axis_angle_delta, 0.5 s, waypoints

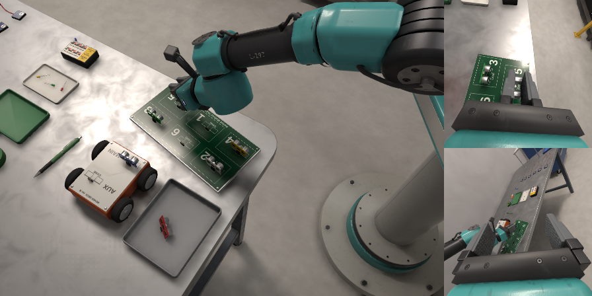R 548 -321 279, 98 6 -20, -7 -83 -56, 94. L 769 -121 90, 55 -57 -61, -72 -70 0, 14. Camera 706 460 783, -3 -51 -86, -100 6 0

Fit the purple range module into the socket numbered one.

right position: 0.0 0.0 0.0
left position: -5.6 6.0 -0.7; rotation: -0.42 0.90 0.12 0.1; gripper: 0.0
